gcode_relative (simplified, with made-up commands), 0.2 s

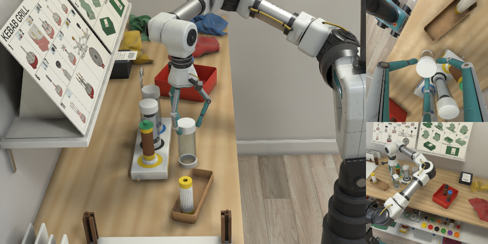R 518 -31 144, 0 0 -100, 99 12 0, 60, tips 0 -36 199, 32 18 200, -31 18 200. Base. Camera 401 1331 1042, 8 -84 -54, -100 -6 -5

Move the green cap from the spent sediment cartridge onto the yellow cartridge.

G91 G1 X0.3 Y-0.2 Z8.0 A0.0 B0.0 C0.0 S60.3
